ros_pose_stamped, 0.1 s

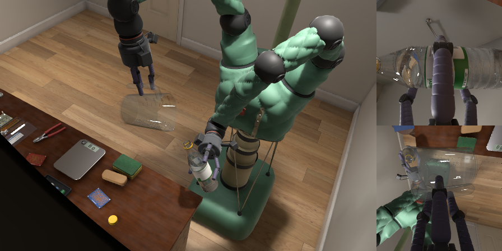R 552 -248 418, -3 23 -97, 59 -78 -20, 32. L 545 -21 158, 97 24 7, 6 4 -100, 82. Camera 1156 185 1034, -63 -29 -72, -49 87 8
right_pose: {position: {x: 0.5525, y: -0.2483, z: 0.4179}, orientation: {x: -0.944, y: -0.310, z: -0.023, w: 0.112}}
right_gripper: {position: 0.0320}
left_pose: {position: {x: 0.5447, y: -0.0210, z: 0.1583}, orientation: {x: -0.532, y: 0.427, z: -0.444, w: 0.581}}
left_gripper: {position: 0.0822}

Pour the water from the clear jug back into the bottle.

right_pose: {position: {x: 0.5547, y: -0.2970, z: 0.3910}, orientation: {x: -0.925, y: -0.264, z: -0.071, w: 0.265}}
right_gripper: {position: 0.0000}
left_pose: {position: {x: 0.5512, y: 0.0101, z: 0.1516}, orientation: {x: -0.568, y: 0.388, z: -0.480, w: 0.545}}
left_gripper: {position: 0.0731}
